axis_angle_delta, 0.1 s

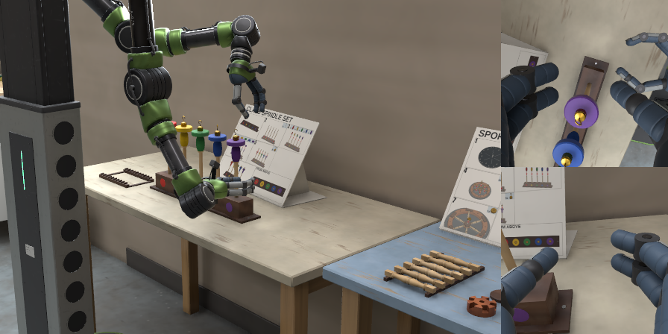R 312 -376 144, 99 -10 -3, -10 -100 1, 45, tips 0 -32 146, 12 31 147, -12 31 147. L 380 -349 346, 15 -23 -96, -99 -9 -13, 44, tips 0 31 145, 12 -30 147, -12 -30 146. Base. Camera -1142 -1767 740, 70 66 -26, 68 -73 0

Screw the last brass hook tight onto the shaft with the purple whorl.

right position: -0.7 -2.6 0.0; rotation: -0.02 -0.26 -0.97 6.1; gripper: 4.6; thumb: 0.0 0.0 0.0; index: 0.0 0.0 0.0; middle: 0.0 0.0 0.0
left position: 0.0 -0.8 0.3; rotation: -0.87 -0.48 -0.11 1.9; gripper: 4.4; thumb: 0.0 0.0 0.0; index: 0.0 0.0 0.0; middle: 0.0 0.0 0.0
base: 0.0 0.0 0.0
